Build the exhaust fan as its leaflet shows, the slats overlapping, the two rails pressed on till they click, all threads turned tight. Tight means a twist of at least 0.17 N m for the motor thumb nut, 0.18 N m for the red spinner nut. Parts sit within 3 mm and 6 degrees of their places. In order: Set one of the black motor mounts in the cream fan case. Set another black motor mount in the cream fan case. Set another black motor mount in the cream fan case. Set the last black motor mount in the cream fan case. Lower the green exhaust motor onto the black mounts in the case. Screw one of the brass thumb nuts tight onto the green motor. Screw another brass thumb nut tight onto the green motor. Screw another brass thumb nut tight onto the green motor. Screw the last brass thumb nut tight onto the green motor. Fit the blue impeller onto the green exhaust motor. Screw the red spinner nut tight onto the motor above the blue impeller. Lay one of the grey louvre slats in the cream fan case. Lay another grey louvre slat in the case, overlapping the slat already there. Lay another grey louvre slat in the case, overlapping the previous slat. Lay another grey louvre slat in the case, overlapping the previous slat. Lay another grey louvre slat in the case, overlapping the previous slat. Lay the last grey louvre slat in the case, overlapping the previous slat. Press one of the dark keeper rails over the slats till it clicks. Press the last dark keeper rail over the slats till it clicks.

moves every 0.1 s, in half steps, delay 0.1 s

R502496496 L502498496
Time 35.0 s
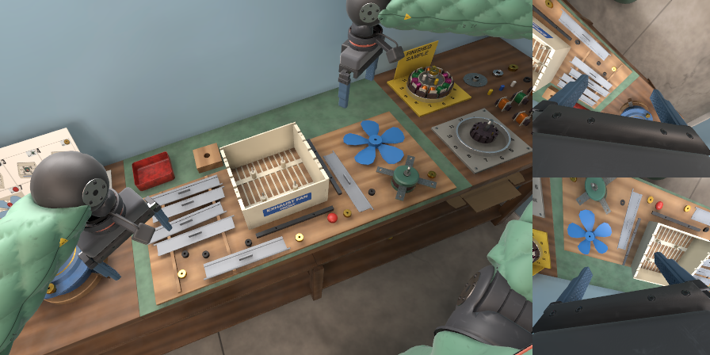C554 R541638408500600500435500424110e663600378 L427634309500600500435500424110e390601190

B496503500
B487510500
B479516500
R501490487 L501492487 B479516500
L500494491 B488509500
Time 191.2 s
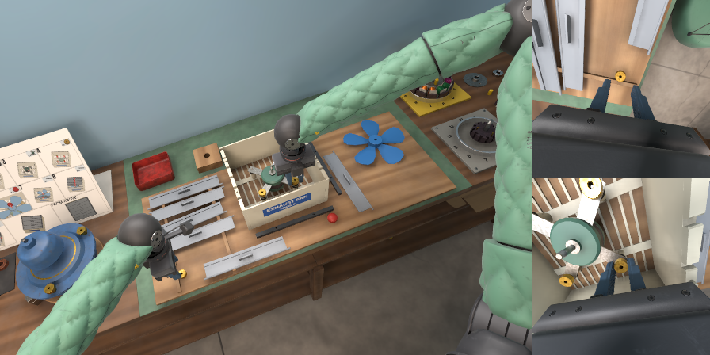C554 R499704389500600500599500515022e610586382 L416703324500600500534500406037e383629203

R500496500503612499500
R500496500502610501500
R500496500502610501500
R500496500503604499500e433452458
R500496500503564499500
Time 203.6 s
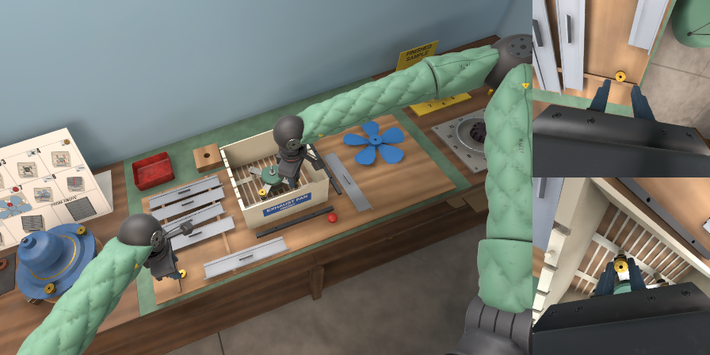C554 R499704390501600501456501410023e621618397 L416703325500600500534500406037e383629203

R502498496502610501500
R502498496500612500500e481484498
R500498496500612500500
R500496496500612500500e479482497
R500496496500612500500
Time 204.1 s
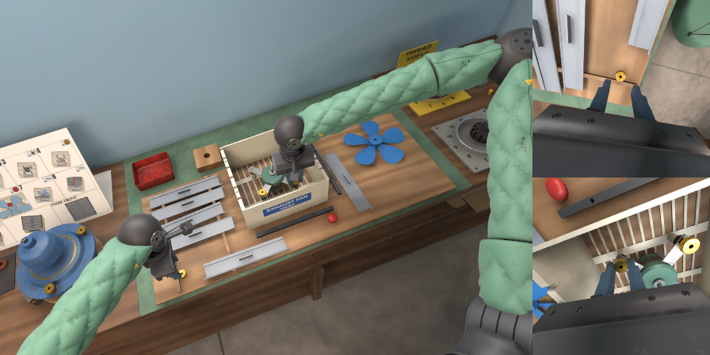C554 R499704390500600501401500486022e621613395 L416703325500600500534500406037e383629203

R500496496500610500500
R499496497502612501500e480478495
R497496497502612501500
R497496497501610503500
R497496497501612503500e479474493
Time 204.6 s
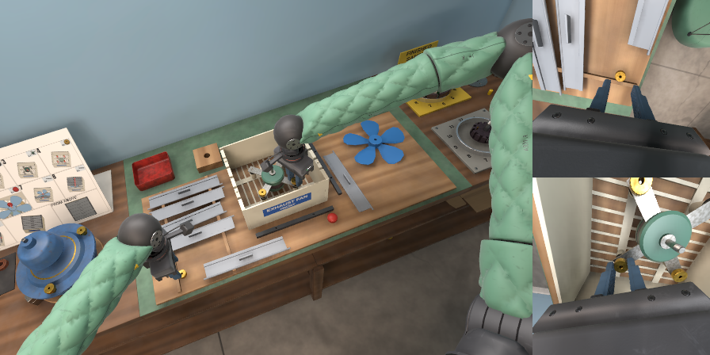C554 R499704390501600501438500578022e619607393 L416703324500600500534500406037e383629203

R497496497501610503500
R496496498501610503500
R498496499502612501500e472470489
R498496499502612501500
R498496499502610501500
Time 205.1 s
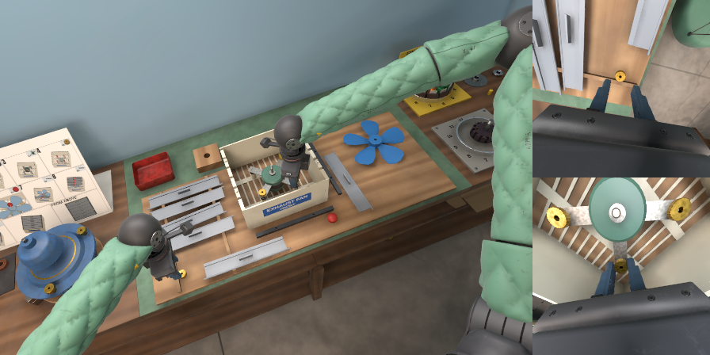C554 R499704390500600500537500593022e616598389 L416703324500600500534500406037e383629203

R498496499502610501500e465462484
R498496499502612501500
R498496499502612501500
R498496499502612501500e457454474
R498496499502612501500
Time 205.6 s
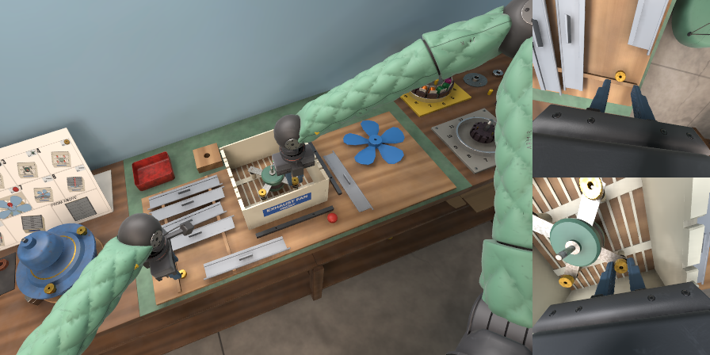C554 R499704390500600500599500515022e610587383 L416703325500600500534500406037e383629203

R498496499502610501500
R498496499502612501500e443450465
R498496499503610499500
R500496500503602499500
R498496499502566501500
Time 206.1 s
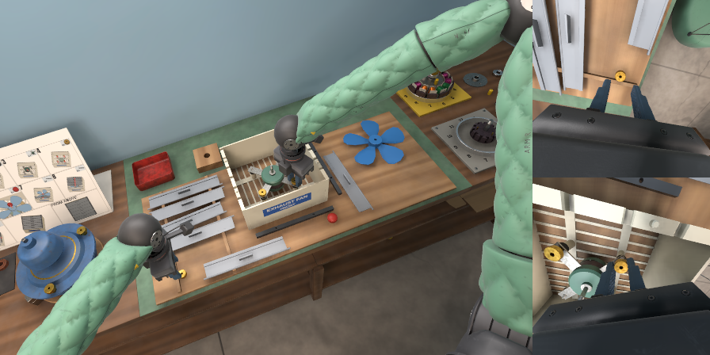C554 R499704390500600500563500422022e600573373 L416703324500600500534500406037e383629203

hold
hold
hold
R501496498500500500500
hold
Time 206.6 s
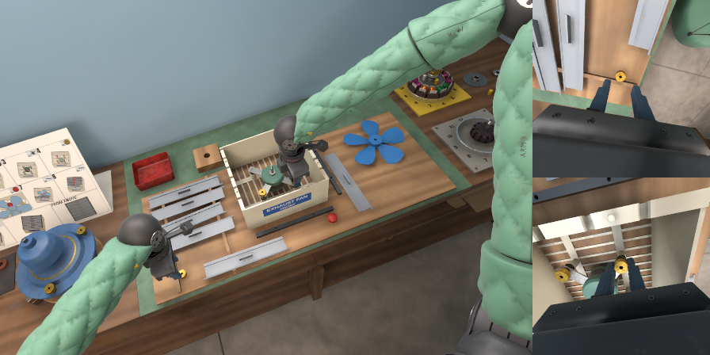C554 R499704390500600500538500407022e595568368 L416703325500600500534500406037e383629203

hold
hold
R499496497502484501510e506530529
R498496499502462501509e528554550
R500498500500432500500
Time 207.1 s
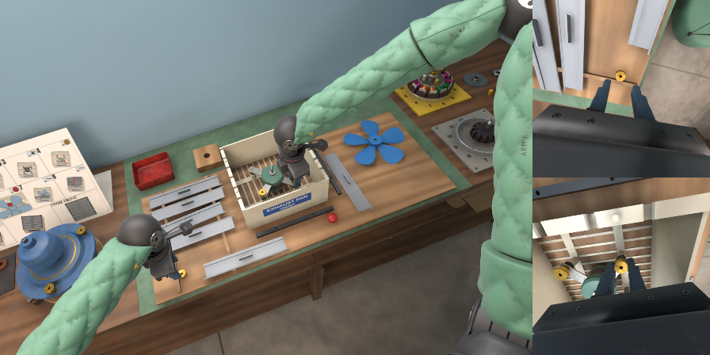C554 R499704390500600501545501411024e597569370 L416703324500600500534500406037e383629203

R501498498500406500500e529566551
R500496496500392500500
R500496496500392500500
R500498496500392500500e517558541
R499498497500394500500
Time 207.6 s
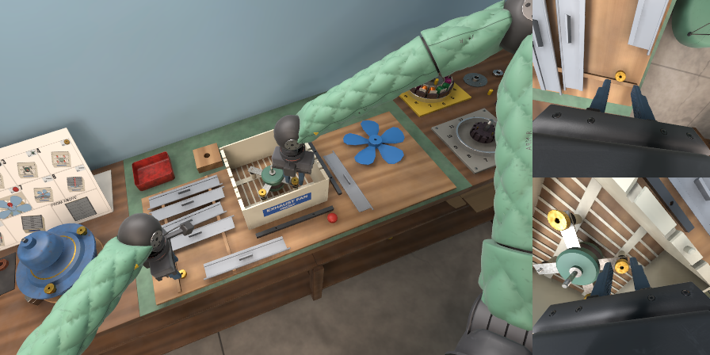C554 R499704390500600501598500479031e608584381 L416703325500600500534500406037e383629203

R501498498501390498500
R501496498501390498500e506550529
R502496496500390500500
R501496498500392500500
R502498496500396500500
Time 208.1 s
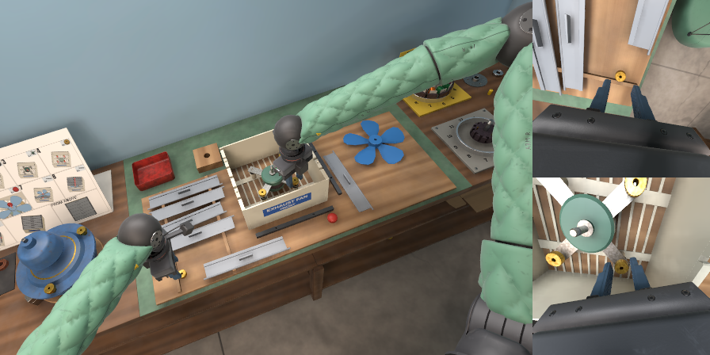C554 R499704390500600501569500572031e615597388 L416703325500600500534500406037e383629203

R499496497500400500500
R499496497500398500500
R501498498501396498500
R502498496501394498500
R502496496498392499500
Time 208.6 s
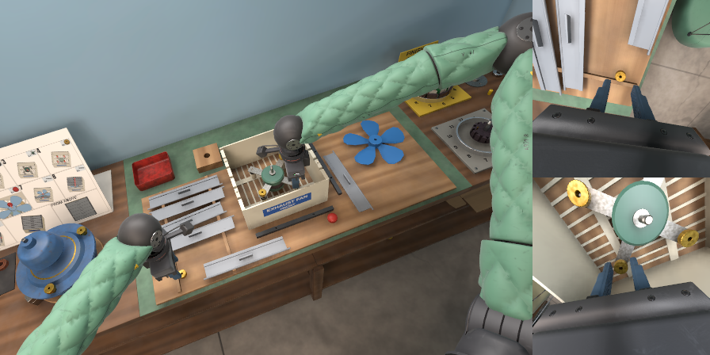C554 R499704390500600501478499598031e618604391 L416703325500600500534500406037e383629203

R499496497498392499500
R501496498500394500500e493528515
R501498498500394500500
R501498498500394500500e490528513
R499496497500392500500
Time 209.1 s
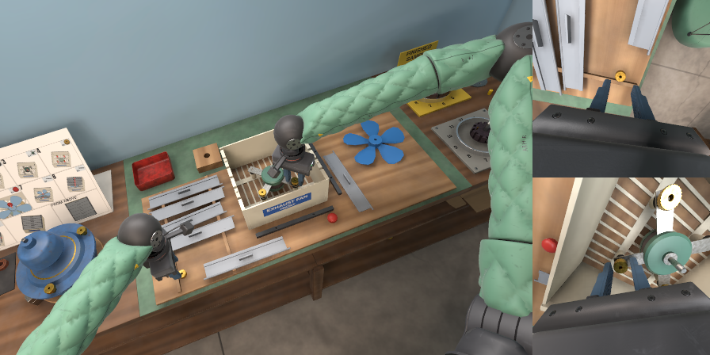C554 R499704390500600500406500533031e620610394 L416703325500600500534500406037e383629203

R502496496500392500500
R502496496500390500500e493522510
R502498496501394498500
R499498497501426498500
R499496497500468500500
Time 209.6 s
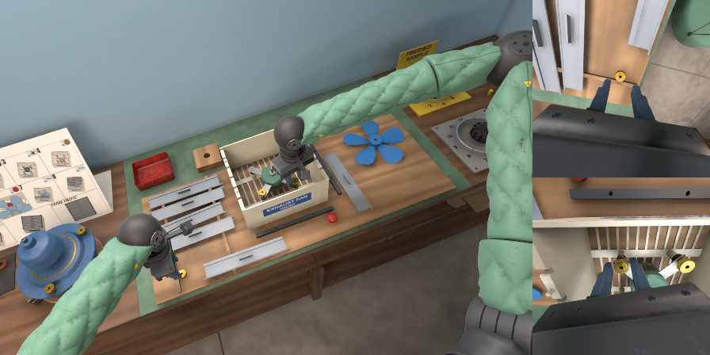C554 R499704390500600501419501441031e621616396 L416703325500600500534500406037e383629203

hold
R501496498
R501496498500502500469
R501496498500514500500e487504505
R499496497500530500500
R499496497502560501500
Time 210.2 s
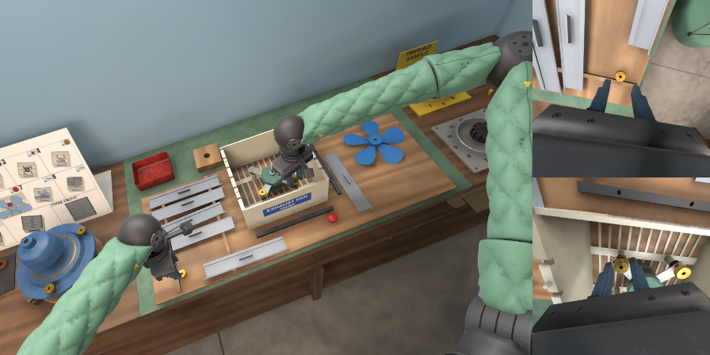C554 R499704390500600500421500439023e621616396 L416703325500600500534500406037e383629203

R499496497502590501500e483486499
R499496497500604500500
R499496497500606500500
R499496497500582500500e486486498
R499496497502556501500
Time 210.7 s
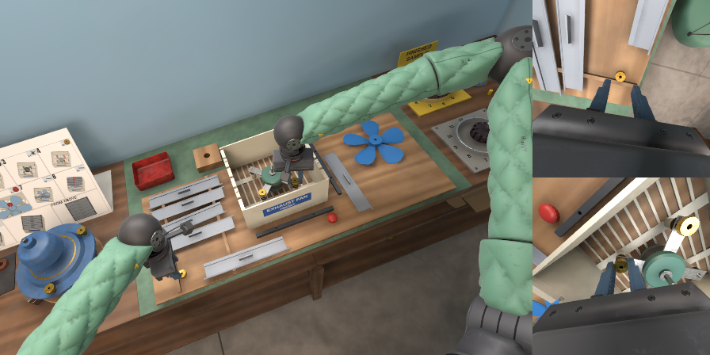C554 R499704390500600500401500513022e620612394 L416703325500600500534500406037e383629203

R499496497502542501500
R499496497500538500500
R499496497499536502500
R499496497499536502500
R499496497502560501500e482492501
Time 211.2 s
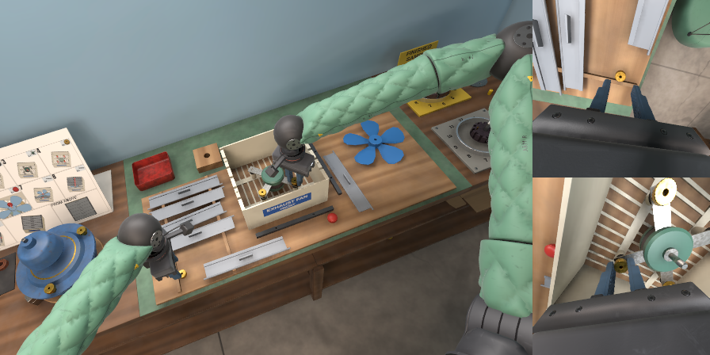C554 R499704390500600500415500553022e619609393 L416703325500600500534500406037e383629203

R497496497502588501500
R497496497502604501500
R497496497501610503500e477476492
R498496499501606503500
R498496499502600501500
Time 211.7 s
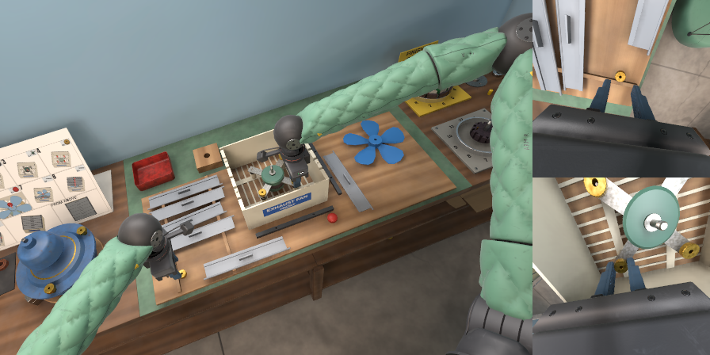C554 R499704390500600500479500598022e618604391 L416703325500600500534500406037e383629203

R498496499502586501500e477478494
R496496498502566501500
R498496499502558501500
R498496499502558501500
R498496499502558501500
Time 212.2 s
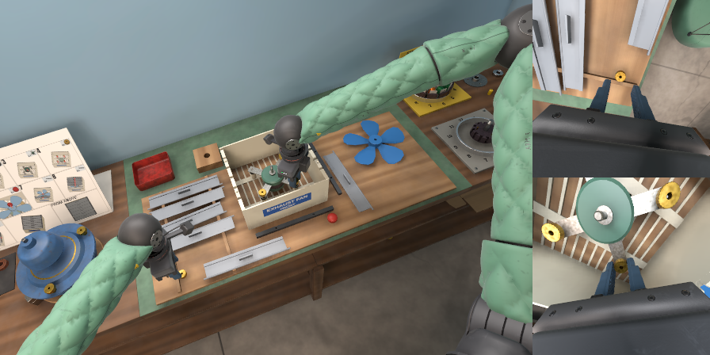C554 R499704390500600500551500586022e615598388 L416703325500600500534500406037e383629203

R498496499502558501500e478484494
R498496499502558501500
R498496499502556501500
R498496499502556501500
R498496499502556501500
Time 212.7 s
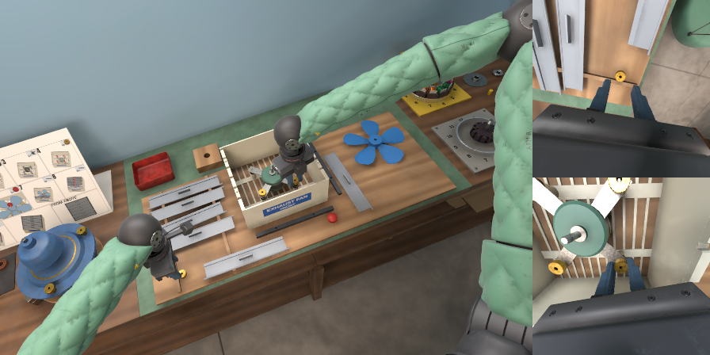C554 R499704389500600500588500548022e612592385 L416703325500600500534500406037e383629203

R498496499502558501500e473482492
R498496499502558501500
R501496498500484500500
hold
hold
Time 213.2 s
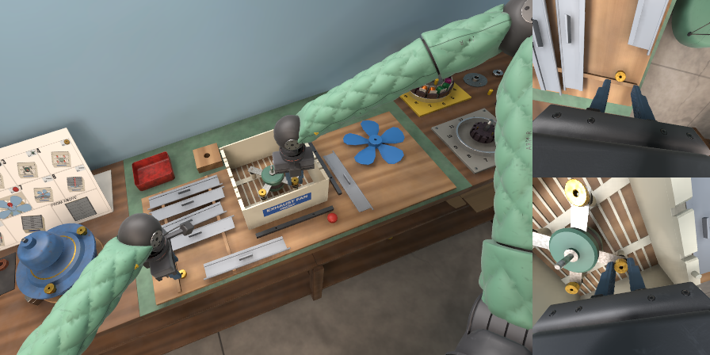C554 R499704389500600500598500517022e610588383 L416703324500600500534500406037e383629203

hold
hold
R499496497500520500500
R501496498500540500500
R501496498502532501500
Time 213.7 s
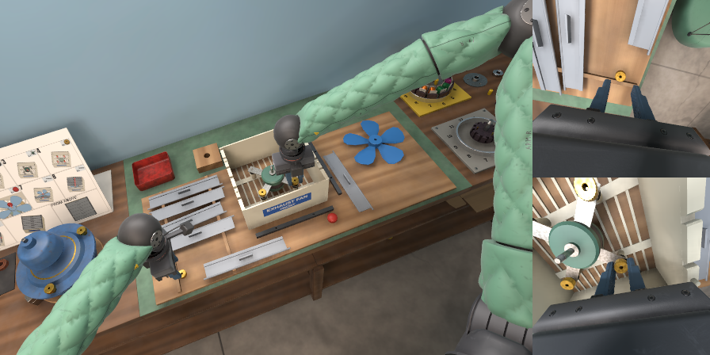C554 R499704389500600499599500516022e611588383 L416703325500600500534500406037e383629203

hold
hold
R501496498500502500510
hold
hold
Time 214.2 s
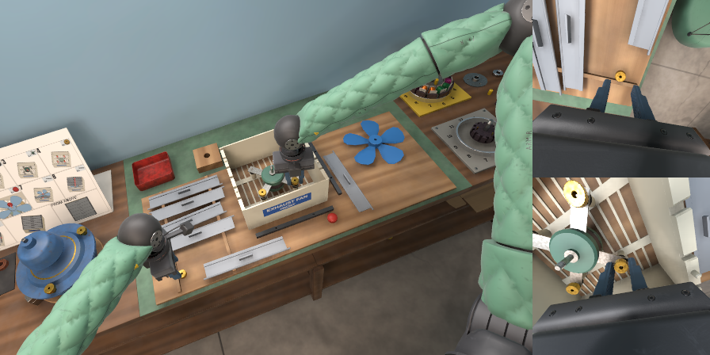C554 R499704390500600500600500507032e610586382 L416703325500600500534500406037e383629203

hold
R500494496 L499500497
R500480496 L499512497
R501460498 L500526500
R503432499 L500542500
R506408501 L498552499
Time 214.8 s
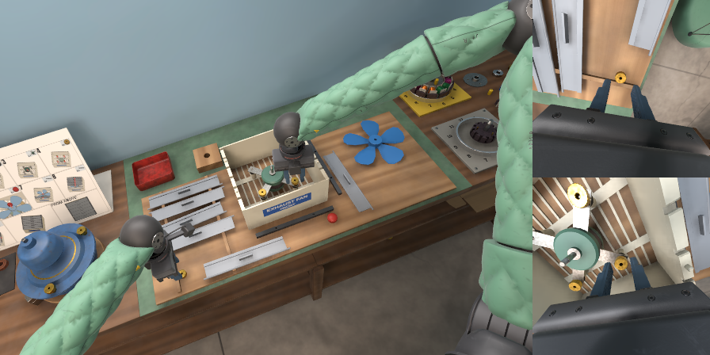C554 R499700389500600500600500507032e611585381 L416706325500600500534500406037e383631204

R524406511e539494487 L499544497
R546418525e556508493 L499530497
R572454544500502500500e571524499 L503514499
R589486554500502500526e578540503 L503504499500500500477
R598508560e579552505
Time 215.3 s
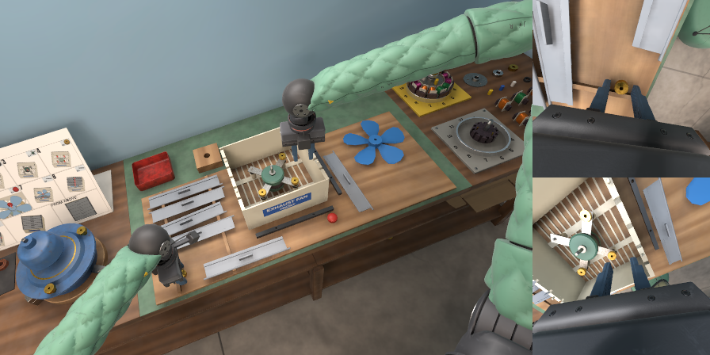C554 R509680395500600500600500506032e628584376 L416716325500600500534500406037e382636205

R598516560e576556506 L499498497
R597520558501502498500e573560505
R597520558
R598520560
R598520560503502499500
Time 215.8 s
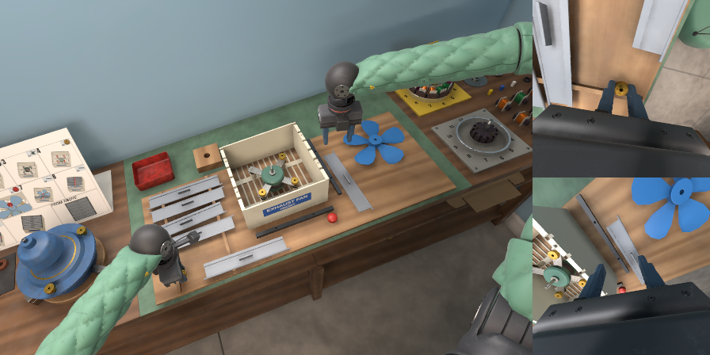C554 R535685412499600499600501505058e654601376 L416716325500600500534500406022e382636205

R600522561
R599522559
R595530557
R584538552
R559540534
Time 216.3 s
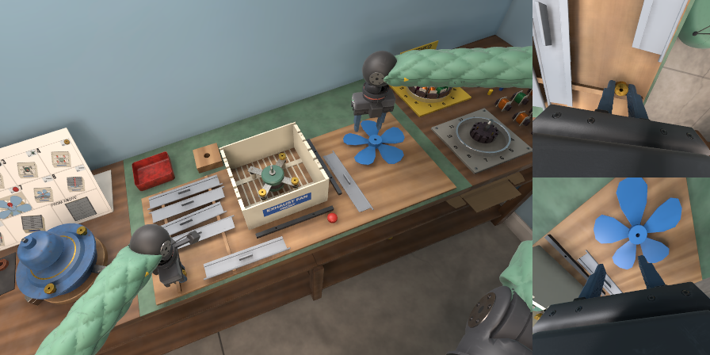C554 R561692428499600500600501504058e673618371 L416716325500600500534500406022e382636205

R532538517
R514522504501502498500
R503506499
hold
hold
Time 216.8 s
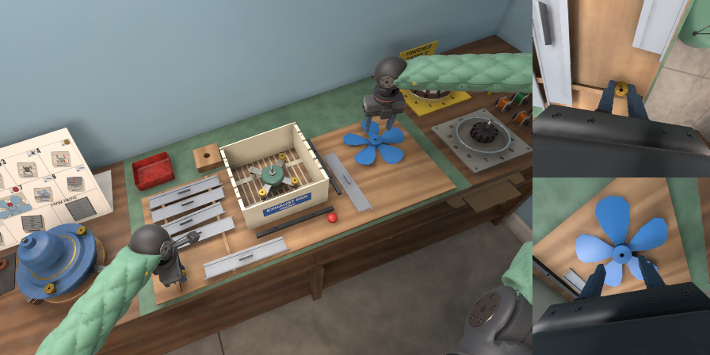C554 R569700433500600500600500503058e676620369 L416716325500600500534500406022e382636205

hold
L501480498
L502456501500498500500e506478507
L509428513500480500500
L521410532500456500500
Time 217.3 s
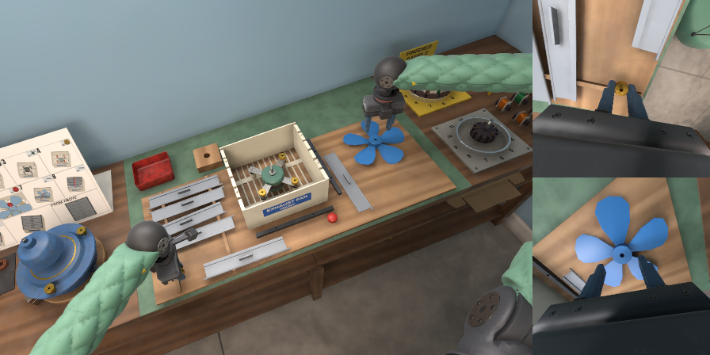C554 R569700433500600500600500503058e676620369 L416711325500600500536500407022e382634205

L535416553500428500500
R501498498 L544434571500408500500e536450585
R501498498 L550452578500398500500e542452594
L550462578502394501500e545458593
L550470578502392501500e550462593
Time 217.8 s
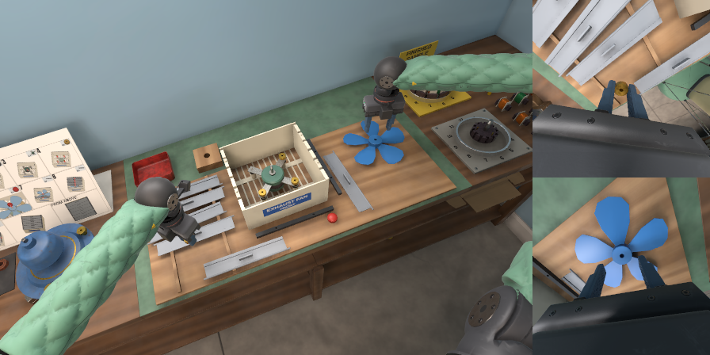C554 R569701434500600500600500503058e676620369 L427693343500600500591500459022e390620220

L548474577503394499500e552468592
L549474580503394499500e557470592
L547474579500394500500e563470593
L549474580500392500500e569470593
L550474578502392501500e573474591
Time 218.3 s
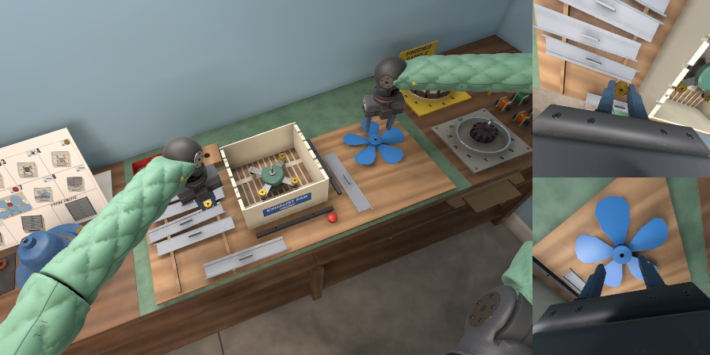C554 R569701433500600500600500503058e676619369 L440686365500600500583500555022e405608242

L549474575502396501500e574478587
L548474577503394499500e580482590
L548476577501394498500e585486588
L549478580500392500500
L550484578500394500500
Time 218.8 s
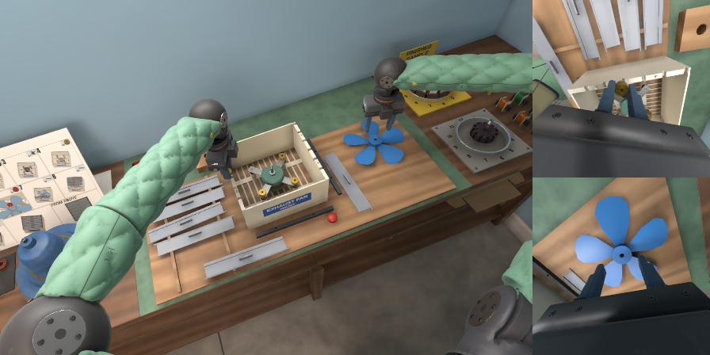C554 R569701433500600500600500503058e676619369 L454681387500600500499500600022e426599263

L548490577502396501500
L541506565502410501500
L534524551502428501500
L520548529503456499500
L507564510503482499500
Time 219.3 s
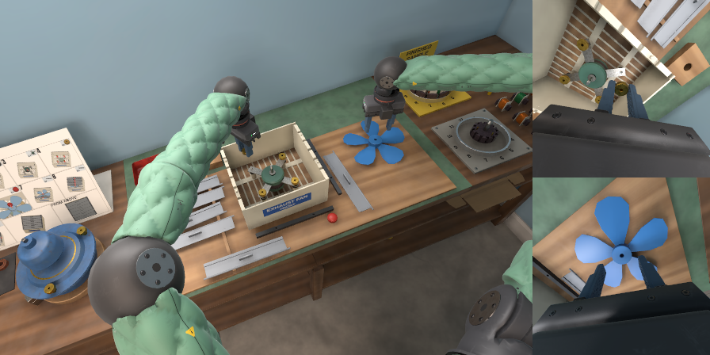C554 R569701434500600500600500503058e676619369 L465683405500600500426500568022e447599280

L498556499500496500500
L500538496
L502524496
L502518496
L499510497
